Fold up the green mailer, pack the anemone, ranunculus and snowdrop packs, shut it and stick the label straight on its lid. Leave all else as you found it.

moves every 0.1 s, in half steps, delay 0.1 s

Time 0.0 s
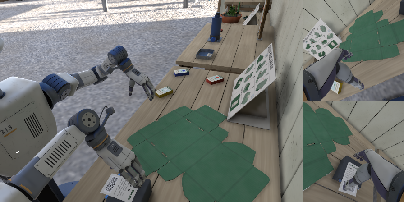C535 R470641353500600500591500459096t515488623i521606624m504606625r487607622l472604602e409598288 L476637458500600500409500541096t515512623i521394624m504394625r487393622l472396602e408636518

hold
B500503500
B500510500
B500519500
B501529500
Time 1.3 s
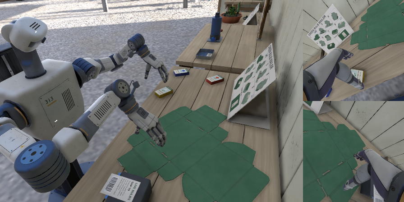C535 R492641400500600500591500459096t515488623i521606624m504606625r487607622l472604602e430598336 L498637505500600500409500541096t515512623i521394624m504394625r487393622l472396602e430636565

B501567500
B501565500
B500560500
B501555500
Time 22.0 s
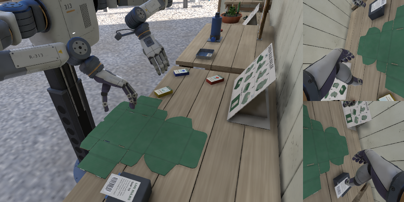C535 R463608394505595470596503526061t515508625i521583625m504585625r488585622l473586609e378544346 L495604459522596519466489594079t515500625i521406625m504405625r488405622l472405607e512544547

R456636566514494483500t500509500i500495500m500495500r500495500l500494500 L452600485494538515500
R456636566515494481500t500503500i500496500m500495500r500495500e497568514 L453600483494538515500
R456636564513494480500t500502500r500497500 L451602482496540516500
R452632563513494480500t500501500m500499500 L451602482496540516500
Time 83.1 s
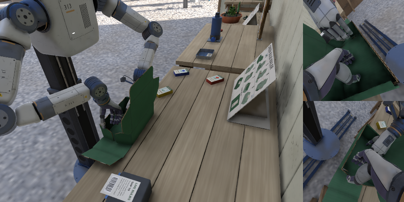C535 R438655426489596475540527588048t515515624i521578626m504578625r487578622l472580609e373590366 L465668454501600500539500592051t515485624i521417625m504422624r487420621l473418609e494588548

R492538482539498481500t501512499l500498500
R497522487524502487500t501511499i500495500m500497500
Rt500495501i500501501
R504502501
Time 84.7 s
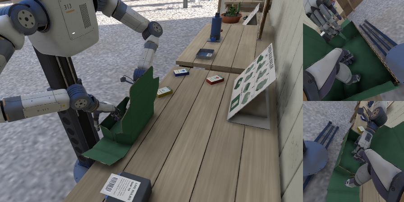C535 R439644419497600498570504571080t515499624i521595626m504594625r487595622l473594607e358575359 L465668454501600500539500592051t515485624i521417625m504422624r487420621l473418609e494588548

R513494464506578499500
R512498468506578499500
R511502470507578497500e446532545
R510508474507578497500e446554565
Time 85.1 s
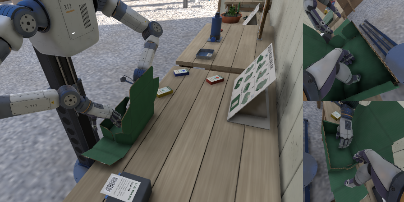C535 R441643412499600504597500526080t515499624i521595626m504594625r487595622l473592608e349576364 L465668454501600500539500592051t515485624i521417625m504422624r487420621l473418609e494588548

R507514477506578499500
R508520481506578499500
R508524483504578499500
R508534485504576501500
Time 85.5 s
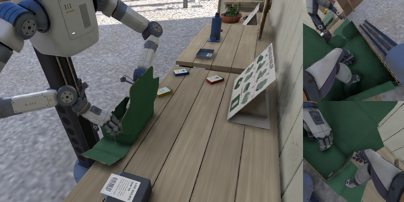C535 R442646408503600508596499473080t515499624i521595626m504594625r487595622l473592608e340591382 L465668454501600500539500592051t515485624i521417625m504422624r487420621l473418609e494588548

R505546489504570501500
R504550493502548500500
R504546499
R517532516500502500500
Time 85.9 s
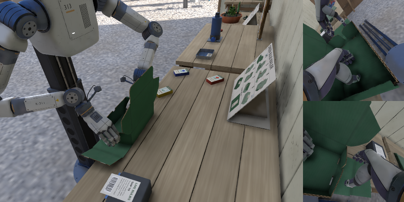C535 R443655407506599508582499442080t515499624i521595626m504594625r487595622l473592608e338602401 L465668454501600500539500592051t515485624i521416625m504422625r487420621l473418609e494588548

R531516534500494500500e529524515
R537504554500494502500
R534500565500496502500
R520500574
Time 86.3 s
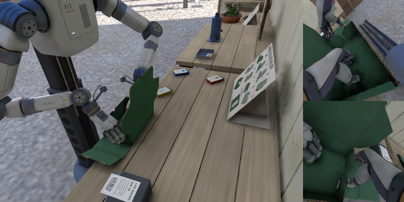C535 R448657416506600508583500445080t514499624i521594626m504594625r487595622l473592608e344607406 L465668454501600500539500592051t515485624i521417625m504422624r487420621l473418609e494588548

R503502573t501497500i501502500m500503500r500503500l499505498
R491502555i501503500
R489502537t501496500r500502500
R492502517
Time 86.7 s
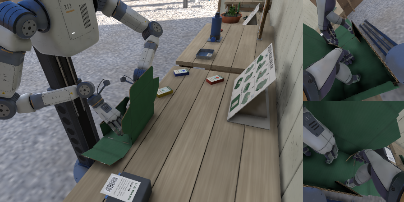C535 R447657428506600508583500445084t514498625i521597626m504597625r487597622l472596607e344609415 L465668454501600500539500592051t515485624i521417625m504422624r487420621l473418609e494588548

R499502506500498500500t501495499i501503499m500503500r500502500l500503498
R509504490499486496500t502493499i500503499
R520506476496470493500t502490498i500505499m500504500r500504500l500505498
R533506475496472493500t501490498i500505500
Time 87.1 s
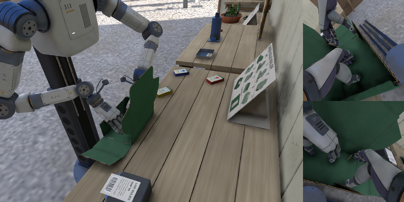C535 R449657427508599507588497453091t516494624i521600625m504600625r487600622l473597606e343608410 L465668454501600500539500592051t515485624i521416625m504422625r487420621l473418609e494588548

R544504488i500505500
R539502499
R528502503t500499500e523510497
R516502500i501500500
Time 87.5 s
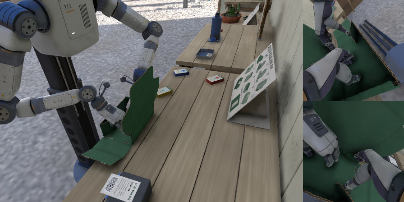C535 R455657425509599507591495458096t515488623i520602626m503598626r487602622l472600605e349610407 L465668454501600500538500592051t515485624i521417625m504422624r487420621l473418609e494588548

R509502496t500506502i501500500m502498500r500497500l500496502
R492498471t500511502i501492500m501489500r500489500l500489504
R471494440t500511501i500492499m501489499r500489500
R449490412500500500500t500511500i500492499m500495500r500489500l500492502 Lt500495500i500504501
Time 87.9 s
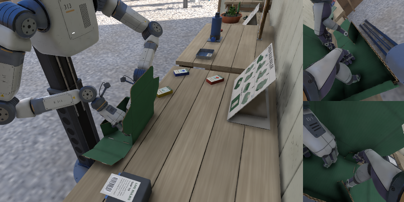C535 R453657420509599506591494458077t515498625i521593626m504588625r487592622l473590608e346607402 L465668454501600500538500592051t515485624i521416625m504422625r487420621l473418609e494588548

R435486402498500500500t500509499i500492499m500493500l500493501 Lt500495500
R417488417486498491500t500510500i500489500m500495500r500489500l500494500 Lt500494500
R401490442472494481500t500510500i500488500m500495500r500490500l500495500 Lt500494500
R396496469460490476500t500510500i500495500m500495500r500495500l500496500
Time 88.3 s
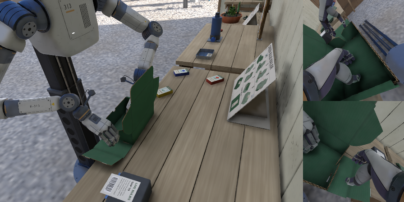C535 R437654403516599498591485461057t515510625i521581626m504582625r487581622l473582609e329591394 L465668454500600500538500592050t515485624i521417625m504423625r487420621l473418609e494587548

R405500484457488473500t500503500i500496500m500495500r500497500l500497500e385442648 Lt500495500
R416508489459484474500t500503500e413464706
R436520485467480476500t500508499i500494499m500498499e459490727 Lm500499500
R451530482474474480500t500501500i500499500m500499500e514518719
